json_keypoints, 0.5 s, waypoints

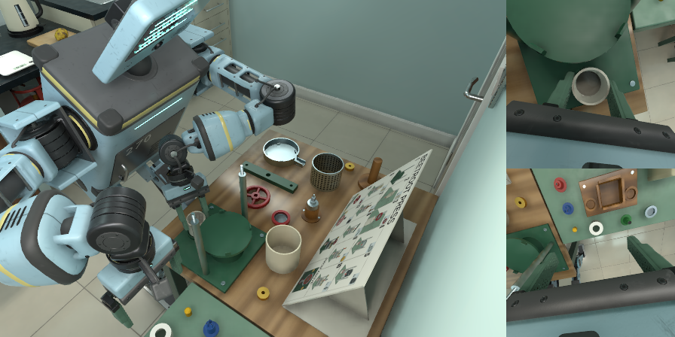R 502 -346 993, 0 0 -100, 0 -100 0, 110. L 350 -97 820, 39 -19 -90, -43 -90 0, 51. Base. Camera 830 -473 1578, -43 58 -69, 82 58 -3
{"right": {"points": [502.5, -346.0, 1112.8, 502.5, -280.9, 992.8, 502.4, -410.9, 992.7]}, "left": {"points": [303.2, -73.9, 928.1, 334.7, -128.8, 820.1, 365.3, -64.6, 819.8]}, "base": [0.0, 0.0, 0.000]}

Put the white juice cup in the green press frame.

{"right": {"points": [502.5, -346.1, 1112.8, 502.5, -280.9, 992.9, 502.4, -410.9, 992.7]}, "left": {"points": [303.1, -73.6, 920.2, 330.5, -137.2, 812.3, 369.4, -55.9, 811.9]}, "base": [-0.5, 0.4, 0.000]}
